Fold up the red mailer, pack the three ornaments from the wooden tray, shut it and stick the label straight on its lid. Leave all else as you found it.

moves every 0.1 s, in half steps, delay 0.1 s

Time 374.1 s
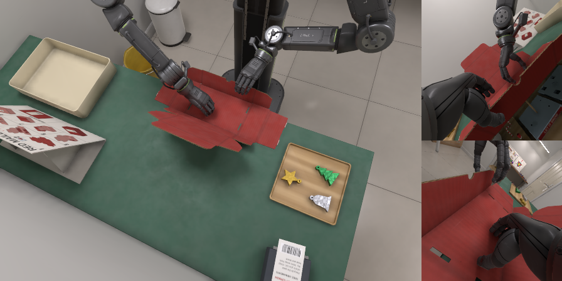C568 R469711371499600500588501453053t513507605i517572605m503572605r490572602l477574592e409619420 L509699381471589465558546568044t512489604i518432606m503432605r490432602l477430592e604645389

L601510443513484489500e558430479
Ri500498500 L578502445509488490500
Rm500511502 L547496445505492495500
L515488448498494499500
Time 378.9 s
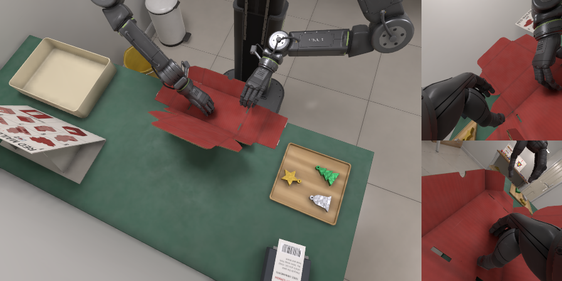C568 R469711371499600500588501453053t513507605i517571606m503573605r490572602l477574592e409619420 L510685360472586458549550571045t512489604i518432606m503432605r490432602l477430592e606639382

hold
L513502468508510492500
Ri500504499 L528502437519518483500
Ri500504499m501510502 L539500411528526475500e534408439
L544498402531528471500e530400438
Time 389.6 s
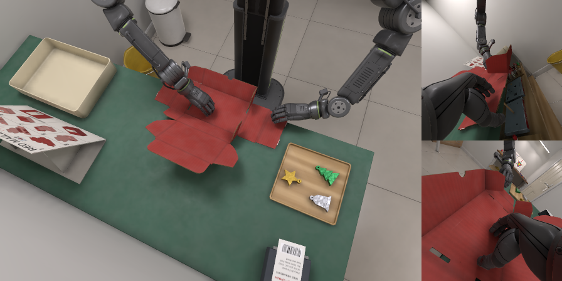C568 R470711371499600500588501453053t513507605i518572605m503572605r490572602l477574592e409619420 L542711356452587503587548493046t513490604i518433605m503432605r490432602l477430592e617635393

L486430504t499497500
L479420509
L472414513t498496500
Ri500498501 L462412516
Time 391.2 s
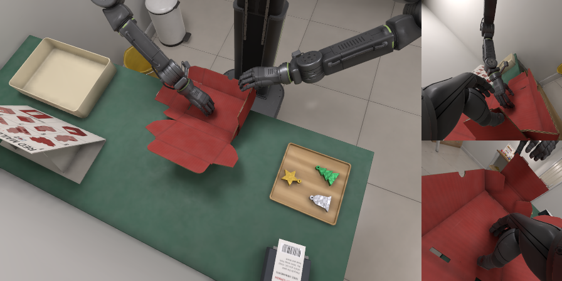C568 R469711371499600500588501453053t513507605i518572606m504572605r490572602l477574592e409619420 L512676370452588503587548493043t511488605i518433605m503432605r490432602l477430592e619620379

Ri500501500 L538506482
L562514472
Ri500502501m499512502 L576520465
Ri500501500m499512501 L581530462t501500500e527486537
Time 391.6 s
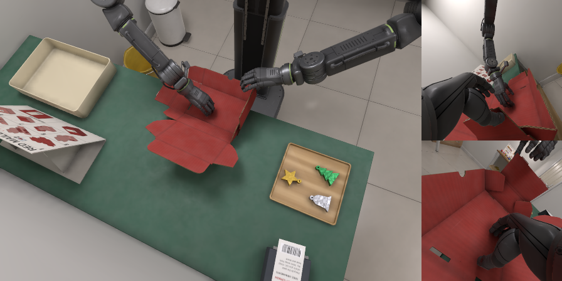C568 R469711371499600500588501453053t513507605i518571605m504573605r490572602l477574592e409619420 L515677369452588503587548493043t512488605i518433605m503432605r490432602l477430592e621620381

L579538462
L575550463
L573554462t501501500
L580540458501500498500t500501500
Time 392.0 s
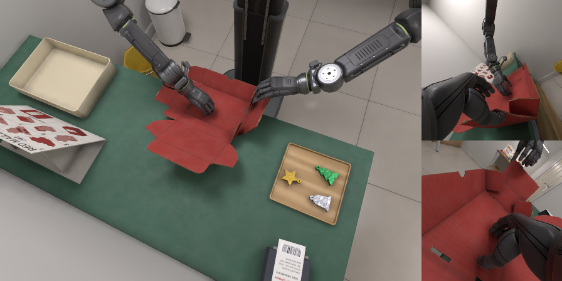C568 R469711371499600500588501453053t513507605i518572605m503573605r490572602l477574592e409619420 L528682363452587504587549493043t513488605i518433605m503432605r490432602l477430592e625619387

Rm499511502 L590520453500500494500e514486516
L602496446500500492500e520470516
Ri500500501 L603482444499500489500e520468516
L578480458e515476513
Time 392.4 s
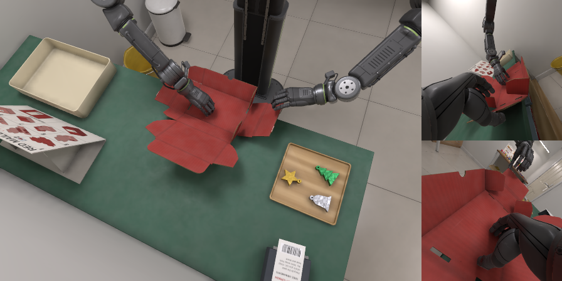C568 R469711371499600500588501453053t513507605i518572605m503573605r490572602l477574592e409620420 L541687355453588503588547493044t513489605i518433605m503432605r490432602l477430592e627618390

L546488476
Rm499511502
hold
hold
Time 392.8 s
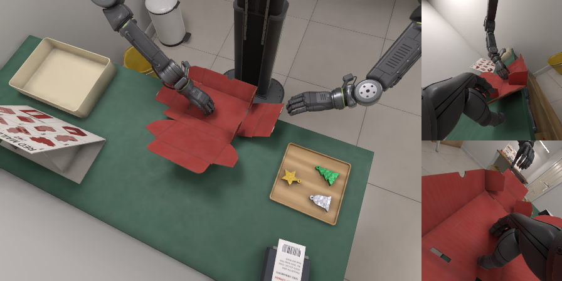C568 R469711371499600500588501453053t513507605i517572606m503573605r490572602l477574592e409619420 L551684350456590503589544492044t513489605i518433605m503432605r490432602l477430592e629615392

hold
L462488518499500487500t499503500i500497500m500497500r500497500l500497500
Rm500511502 L421474536500500477500t499509500i500491500m500492500r500492500l500492499
Ri501501500m500511502 L390464552498500468500t500514500i500486500m500487500r500487500l500488497
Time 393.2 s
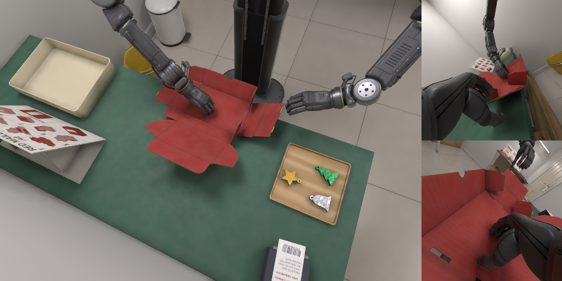C568 R469711371499600500588501453053t513507605i517571606m503572605r490572602l477574592e409619420 L549684351459591503591541492047t513490605i518431605m503430605r490430602l477428592e629614391

Rm500511502 L380458558497498468500t500517499i500484500m500484500r500486500l500487495
L387466562497490474500t500514498m500486500r500488500
L396480567496482484500i500492499l500494497
L407500572496470499500r500495500l500497498
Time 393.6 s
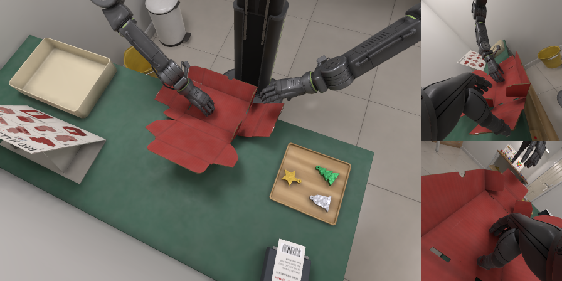C568 R469711371499600500588501453053t513507605i518572606m504573605r490572602l477574592e409619420 L532680360476597502597524494081t513508604i518414605m503413605r490414602l476415587e626611384

L416514576495462509500r500497500
L424526580495456517500e479624606
Ri500502499m499510502 L430530580495452519500
L437534578495450517500
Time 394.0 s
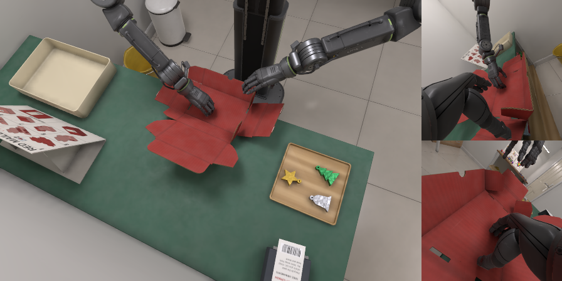C568 R469711371499600500588501453053t513507605i518572606m504572605r490572602l477574592e409619420 L519682373473596496595527512081t512510603i518411604m503411605r490410602l477415587e623624389

L439538576494448515500
Ri500499500 L441540577494448515500
L442542573494450513500
L448546552495458511500
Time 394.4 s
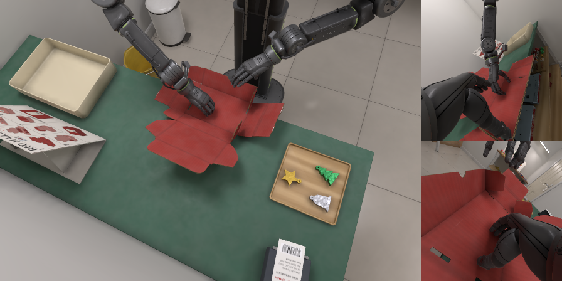C568 R469711371499600500588501453054t513507605i518573605m503572605r490572602l477574592e409619420 L508688384466593485586537536081t512510603i518411604m503411605r490410602l477415587e614645420

L456550525495466509500
L466552497496474507500
L470548479496480505500
Rm500509502 L474528468499482504500
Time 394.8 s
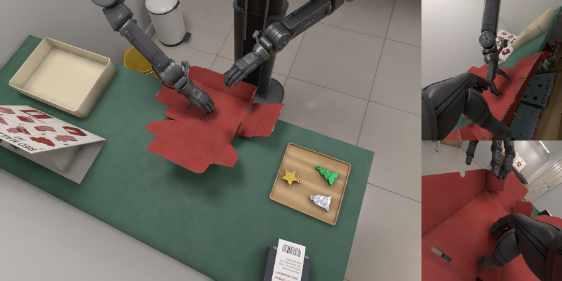C568 R469711371499600500588501453053t513507605i518572605m503573605r490572602l477574592e409619420 L501695388465591476576542550081t512510603i518411604m503411605r490410602l477414587e599650445

L473504463500480500500
Rm500509502 L471486461503480497500
L471482461507480491500
L471484463512482487500e426522504
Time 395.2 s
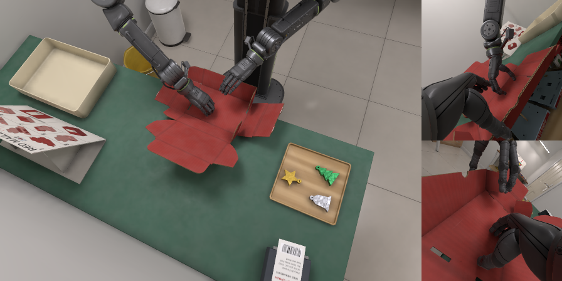C568 R469711371499600500588501453053t513507605i518572605m503573605r490572602l477574592e409619420 L497696383468591473570542558081t512511603i518411604m503411605r490410602l477414587e588653450

Rm500508502 L472492465517482482500e430526489
L475500470523482475500e433528473
L479510478529482471500e437530459
L485524486531484469500t501499500e445530451
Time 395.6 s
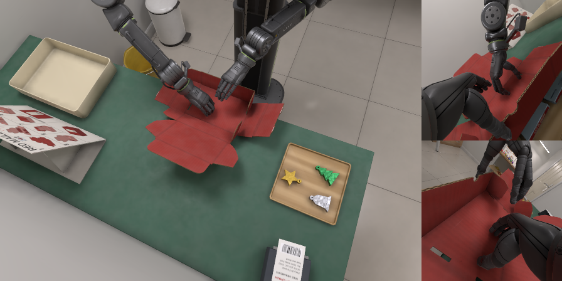C568 R469711371499600500588501453053t513507605i518572605m503573605r490572602l477574592e409619420 L493696378480596480568529568081t512511603i518411604m503411605r490410602l477414587e577657449

Rm500508503 L491536493533488470500e458528443
L500538500531494471500e480524436
Ri499500501m500507503 L510536503527500476500t500499500e502518432
L517532505522506479500t500498500e522514429
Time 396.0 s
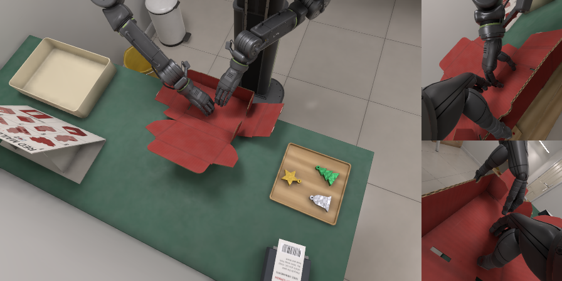C568 R469711371499600500588501453053t513507605i518572605m503573605r490572602l477574592e409620420 L492701378496600496566506575081t513510603i518411604m503411605r490410602l477413586e570662441

L524532505519510483500e530510429
L520532503517510484500t500497501e526508437
Ri500500499 L516534502516508486500t500497501e517506447
L510536503514504487500e506504456
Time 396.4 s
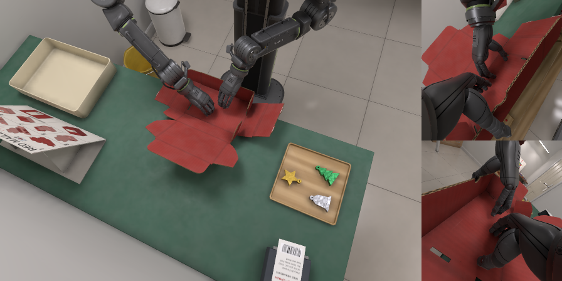C568 R469711371499600500588501453053t513507605i517572606m503572606r490572602l477574592e409619420 L495706379506600506569491572081t514508603i518411604m503411605r490410602l477413586e574663430

L506536502511502489500e502504463
L504528501508500494500t499499500
L502516499
hold
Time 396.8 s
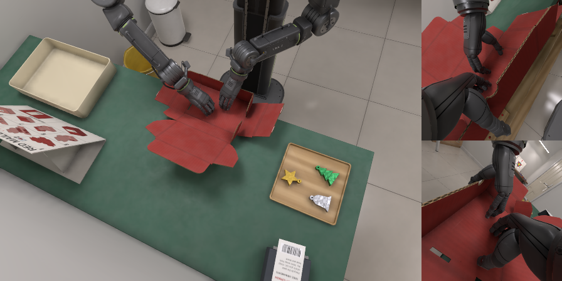C568 R469711371499600500588501453053t513507605i517572605m503572605r490572602l477574592e409619420 L496710379511599510569485571081t513507603i518411604m503411604r490410602l477413586e574664424

Rm501507502 Lm500499502
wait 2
L504514501505500495500
hold
Lm500498502
hold
Rm501506502
Lm500498502
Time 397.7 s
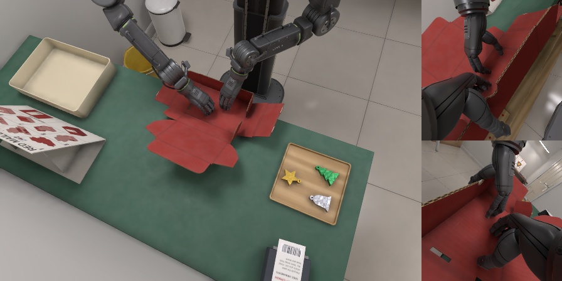C568 R469711371499600500588501453053t513507605i517572605m503573605r490572602l477574592e409620420 L496709379510599510569486571081t513507603i518411604m503411605r490410602l477413586e575664424

hold
Lm500497502
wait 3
Lm500497500
hold
hold
R499486502t500502500i500496500m500500501r500497500l500499500 Lm500497500
R499454502505502504500t500505500m500499500r500496500l500496500e485464496 Lt500499500
